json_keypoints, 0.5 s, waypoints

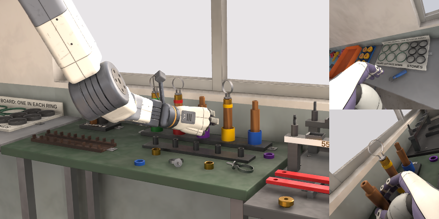R 441 -702 865, 80 -46 -38, -50 -87 0, 22, tips 14 26 124, 24 63 126, 6 64 126, -10 43 56, -22 41 51. L 609 -4 1147, 0 0 -100, -100 0 0, 96, tips 15 12 123, 21 -106 124, 4 -106 125, -13 -107 122, -28 -104 102. Base. Camera -955 -277 1220, 95 -21 -22, -23 -97 -3
{"right": {"points": [344.6, -646.4, 910.1, 451.4, -683.6, 864.8, 430.1, -720.3, 864.7], "thumb": [14.4, 26.4, 124.2], "index": [24.1, 63.4, 125.8], "middle": [6.0, 64.1, 125.7], "ring": [-10.1, 43.3, 55.6], "little": [-21.8, 41.4, 50.8]}, "left": {"points": [609.3, -4.1, 1267.1, 551.3, -4.2, 1147.1, 667.3, -4.3, 1147.1], "thumb": [15.0, 12.0, 123.1], "index": [21.1, -105.6, 124.2], "middle": [4.0, -106.2, 125.3], "ring": [-12.6, -106.9, 121.5], "little": [-28.2, -104.4, 102.2]}, "base": [0.0, 0.0, 0.000]}

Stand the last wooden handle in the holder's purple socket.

{"right": {"points": [344.4, -646.6, 909.1, 454.6, -678.0, 863.8, 426.4, -726.5, 863.6], "thumb": [14.3, 21.5, 124.2], "index": [24.0, 73.0, 125.7], "middle": [6.1, 72.4, 125.6], "ring": [-10.0, 41.1, 63.0], "little": [-21.4, 39.7, 56.7]}, "left": {"points": [609.4, -4.6, 1267.1, 551.4, -4.7, 1147.1, 667.4, -4.8, 1147.1]}}
